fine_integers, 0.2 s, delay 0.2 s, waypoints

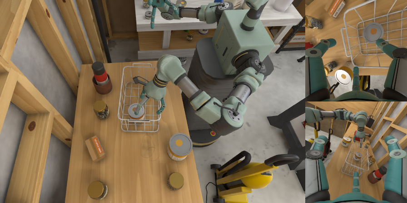R 450 -87 377, 2 99 -12, 99 -3 -12, 142, tips 0 -82 147, 71 41 147, -71 41 147. L 550 328 211, 37 20 -91, 21 -97 -13, 108, tips 0 61 146, 53 -31 147, -54 -31 147. Camera 585 720 951, -8 -49 -87, -99 10 3
45044,-8703,37706,-13726,-11938,-10747,14210,0,-8181,14669,7069,4080,14675,-7069,4079,14675,55001,32796,21113,-28986,-2777,-5881,10763,0,6140,14625,5335,-3101,14676,-5391,-3130,14664

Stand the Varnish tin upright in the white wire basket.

45098,-8648,37694,-13733,-11944,-10756,14210,0,-8180,14669,7068,4079,14675,-7068,4079,14675,46740,40650,22113,-28958,-2995,-5832,10770,0,6194,14617,5409,-3126,14650,-5397,-3146,14642
